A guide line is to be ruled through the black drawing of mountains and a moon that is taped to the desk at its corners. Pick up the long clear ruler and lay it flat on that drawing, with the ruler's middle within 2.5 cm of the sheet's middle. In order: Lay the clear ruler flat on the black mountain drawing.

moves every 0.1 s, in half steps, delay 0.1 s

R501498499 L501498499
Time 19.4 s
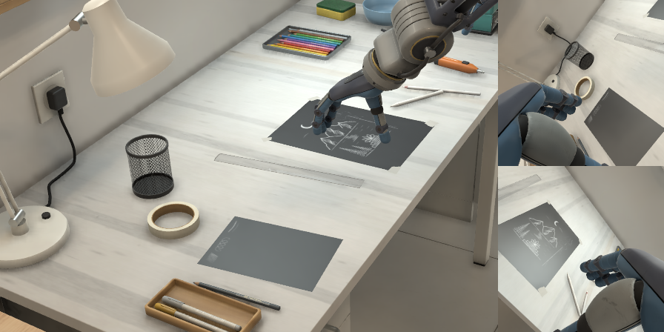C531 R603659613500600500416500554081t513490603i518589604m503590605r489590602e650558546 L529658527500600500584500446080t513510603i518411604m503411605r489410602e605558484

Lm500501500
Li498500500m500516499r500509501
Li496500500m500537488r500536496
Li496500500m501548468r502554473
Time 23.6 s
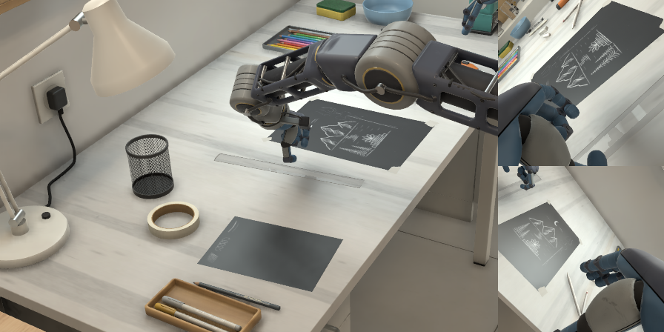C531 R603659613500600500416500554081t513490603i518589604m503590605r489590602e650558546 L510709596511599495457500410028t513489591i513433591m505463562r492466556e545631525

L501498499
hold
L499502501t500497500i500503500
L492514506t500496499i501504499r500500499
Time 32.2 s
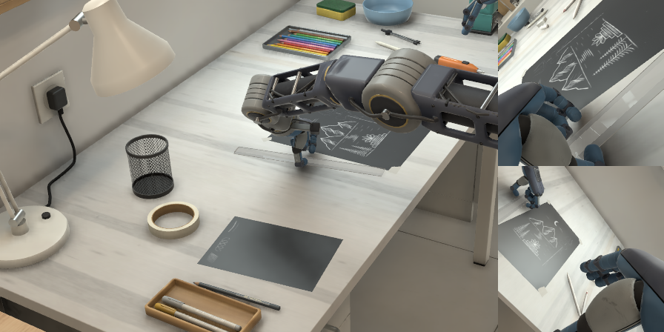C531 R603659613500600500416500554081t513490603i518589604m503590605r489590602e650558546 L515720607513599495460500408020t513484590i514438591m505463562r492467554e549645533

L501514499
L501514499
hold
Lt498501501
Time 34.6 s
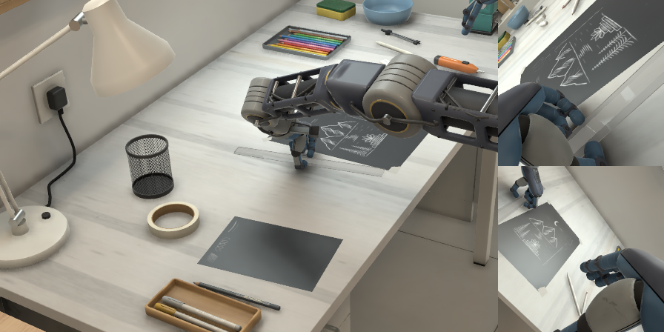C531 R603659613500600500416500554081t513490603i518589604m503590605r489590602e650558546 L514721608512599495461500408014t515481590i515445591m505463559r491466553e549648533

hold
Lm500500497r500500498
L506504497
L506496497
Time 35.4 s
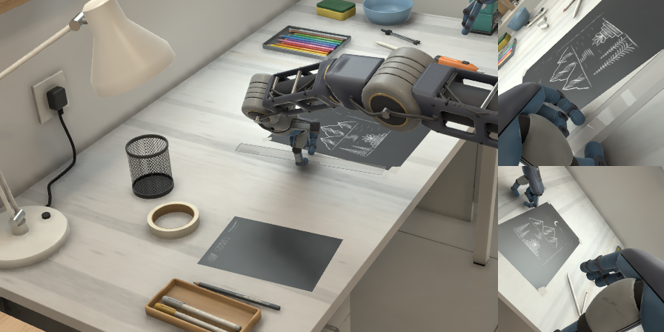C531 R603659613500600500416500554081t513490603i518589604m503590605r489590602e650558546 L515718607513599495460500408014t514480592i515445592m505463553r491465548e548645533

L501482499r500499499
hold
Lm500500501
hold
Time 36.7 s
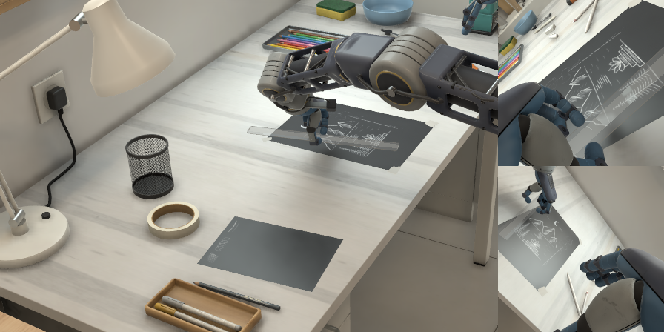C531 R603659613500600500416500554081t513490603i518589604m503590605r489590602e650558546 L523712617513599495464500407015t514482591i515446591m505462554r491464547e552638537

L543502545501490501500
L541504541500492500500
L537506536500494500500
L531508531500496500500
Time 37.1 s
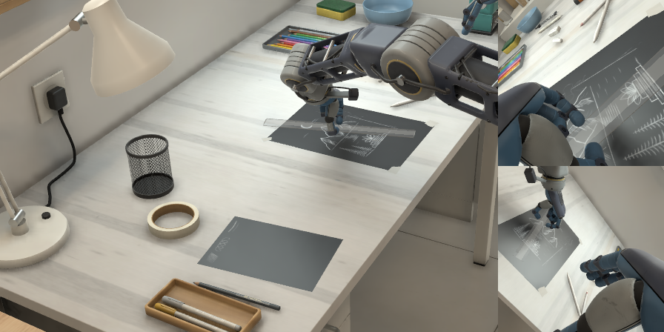C531 R603659613500600500416500554081t513490603i518589604m503590605r489590602e650558546 L532713627514599496471500404015t514482591i515446591m505462554r491464547e558637542

L527512527500496500500
L523514522
L517516514
L511516508
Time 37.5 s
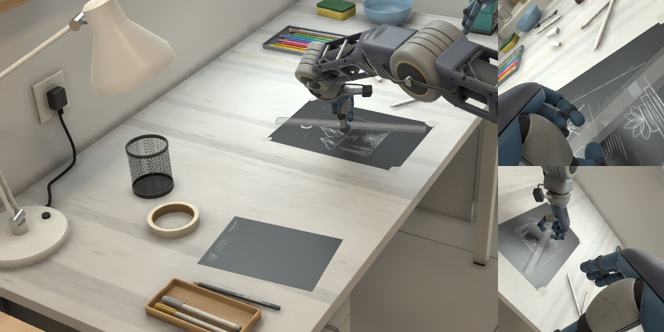C531 R603659613500600500416500554081t513490603i518589604m503590605r489590602e650558546 L538716633514599496474500404015t514482591i515446591m505462554r491464547e562641546

L507514504
L503510500
L501508499
hold
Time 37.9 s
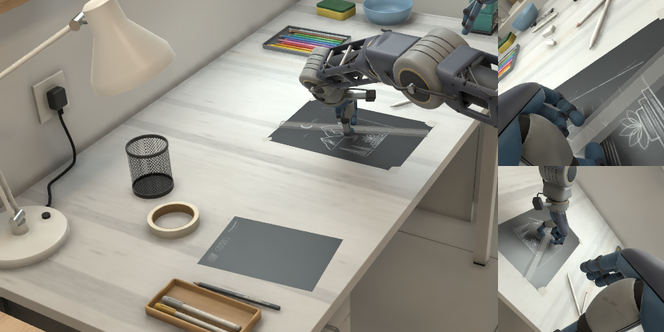C531 R603659613500600500416500554081t513490603i518589604m503590605r489590602e650558546 L540719635514599496474500404015t514482591i515446591m505462554r491464547e563644547

hold
hold
Li500502499r500500501
Lt500500501i500501500r500500501
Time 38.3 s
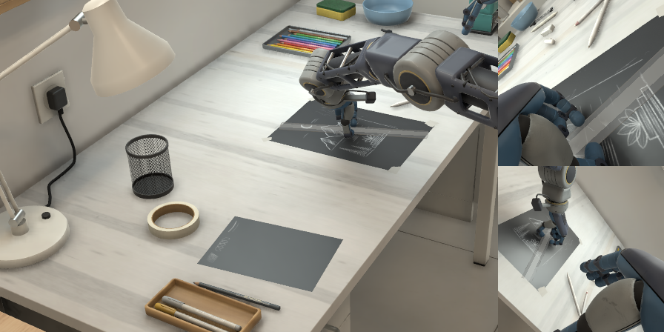C531 R603659613500600500416500554081t513490603i518589604m503590605r489590602e650558546 L540720635514599496474500404015t514482591i515446591m505462554r491464547e563645547

Lt500502500i500498500r500500499
Lt500505500i500495500r500500499
Lt499507500i499488500m500501502r500501501
Lt499503500i498488500m500501505r500501504
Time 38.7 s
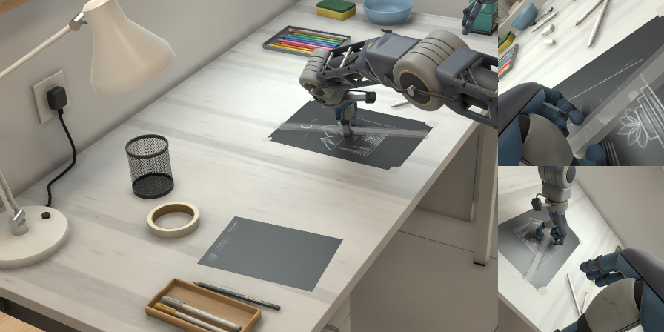C531 R603659613500600500416500554081t513490603i518589604m503590605r489590602e650558546 L540720635514599496474500404018t514484591i515444592m505462554r491464547e563645547

Li498489499m500501506
L501500499m500500505r500501505
L501492499i500500499m500500504r500501504
L501478496i501503501r500501504
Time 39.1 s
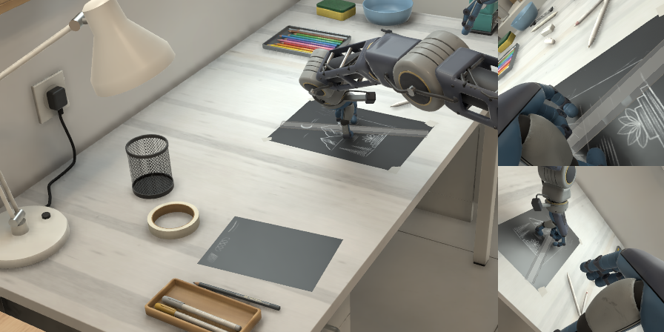C531 R603659613500600500416500554081t513490603i518589604m503590605r489590602e650558546 L540720635514599496474500404027t513487591i513430591m505463560r491466552e563645547

L503460491m500500502
L506446486i500502501
L508432474
L517426457
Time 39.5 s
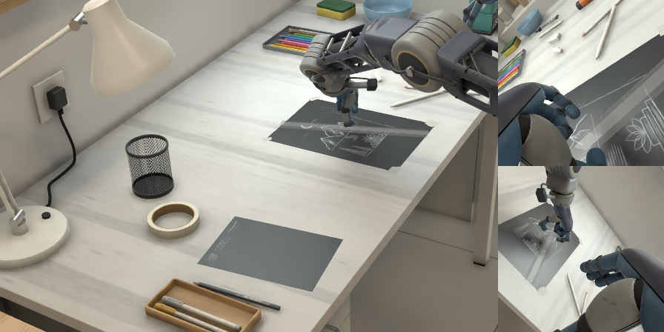C531 R603659613500600500416500554081t513490603i518589604m503590605r489590602e650558546 L540712633514599496474500404025t513487591i514434592m505463562r491466555e562636546

L519426443e498388456
L524434436
L522446435
L521458439
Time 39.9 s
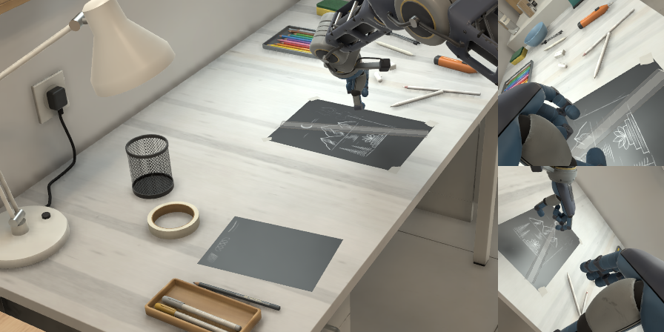C531 R603659613500600500416500554081t513490603i518589604m503590605r489590602e650558546 L544697622513599497474500404025t513487591i513434592m505463562r491466555e561612536

L519468446
L517474455
L511482469
hold
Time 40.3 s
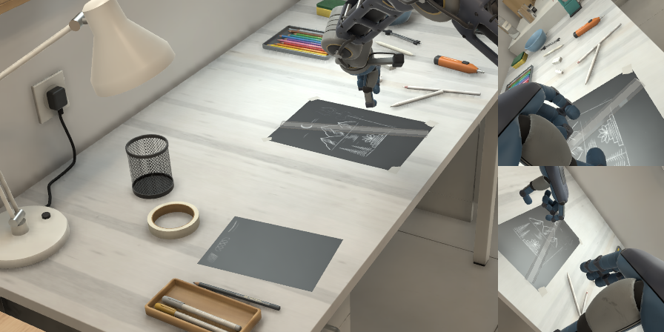C531 R603659613500600500416500554081t513490603i518589604m503590605r489590602e650558546 L549689609513599497474500404025t513487591i513434592m505463562r491466555e562599526

L503498497
L501498499
hold
hold
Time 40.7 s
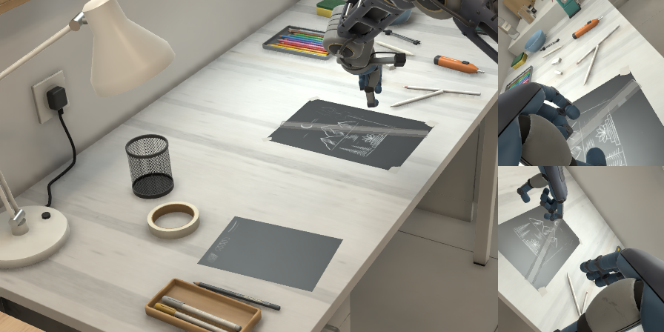C531 R603659613500600500416500554081t513490603i518589604m503590605r489590602e650558546 L549689609514599496474500404025t513487591i513434592m505463562r491466555e562598525

hold
hold
hold
hold
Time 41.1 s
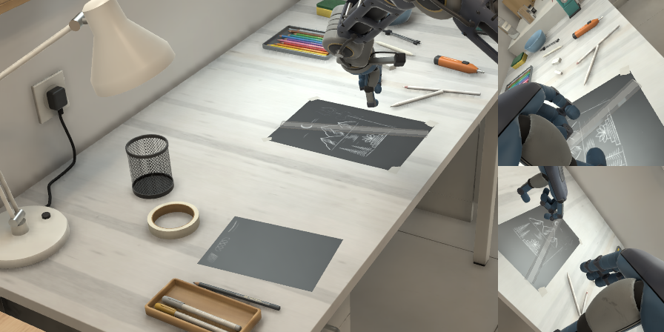C531 R603659613500600500416500554081t513490603i518589604m503590605r489590602e650558546 L549689609514599496474500404025t513487591i513434592m505463562r491466555e562598525

done
